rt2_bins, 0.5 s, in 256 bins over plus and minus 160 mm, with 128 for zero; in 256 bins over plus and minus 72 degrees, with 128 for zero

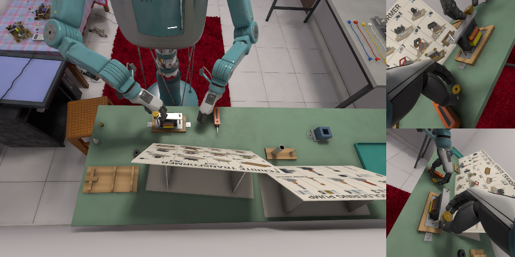R 496 -16 902, 0 0 -100, 40 92 0, 33, tips 15 23 125, 24 71 125, 6 70 125. L 463 189 827, 0 0 -100, -91 41 0, 37, tips 15 -21 124, 23 -73 125, 6 -74 125. Base. Camera 868 86 1558, -42 6 -90, 3 100 6

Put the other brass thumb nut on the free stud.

0 128 128 128 128 128 128 168 128 128 128 128 128 128 128 128 128 128 128 120 128 128 128 162 128 127 128 128 130 128 128 131 128 128 128 128
